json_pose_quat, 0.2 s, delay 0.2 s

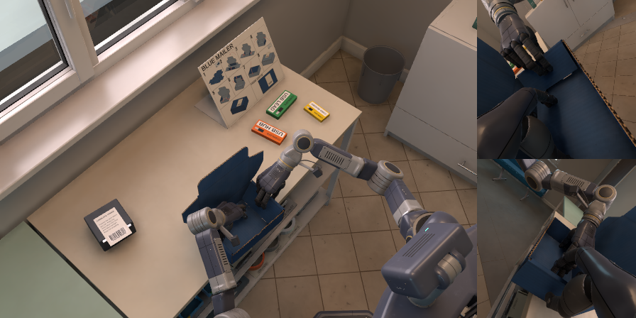R 551 -87 53, 1 22 -98, 6 97 22, 33, tips 15 26 124, 24 74 125, 7 74 125, -10 41 63, -21 39 57. L 582 51 15, 2 -3 -100, -6 100 -3, 96, tips 15 10 123, 24 -103 125, 6 -104 125, -10 -40 66, -22 -39 59. Base. Camera 86 558 1458, 38 -41 -83, -72 -69 1
{"right": {"position": [0.551, -0.087, 0.053], "rotation": [0.003, 0.031, 0.993, 0.111], "gripper": 0.033, "thumb": [0.015, 0.026, 0.124], "index": [0.024, 0.074, 0.125], "middle": [0.007, 0.074, 0.125], "ring": [-0.010, 0.041, 0.063], "little": [-0.021, 0.039, 0.057]}, "left": {"position": [0.582, 0.051, 0.015], "rotation": [0.009, -0.028, 0.999, -0.013], "gripper": 0.096, "thumb": [0.015, 0.010, 0.123], "index": [0.024, -0.103, 0.125], "middle": [0.006, -0.104, 0.125], "ring": [-0.010, -0.040, 0.066], "little": [-0.022, -0.039, 0.059]}, "base": [0.000, 0.000, 0.000]}

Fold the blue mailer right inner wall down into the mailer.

{"right": {"position": [0.552, -0.092, 0.052], "rotation": [0.002, 0.019, 0.991, 0.130], "gripper": 0.029, "index": [0.024, 0.070, 0.125], "middle": [0.006, 0.071, 0.125]}, "left": {"position": [0.581, 0.055, 0.001], "rotation": [0.001, -0.024, 1.000, 0.008], "gripper": 0.083, "thumb": [0.013, 0.005, 0.124], "index": [0.024, -0.104, 0.125], "middle": [0.008, -0.087, 0.126], "little": [-0.021, -0.039, 0.059]}}
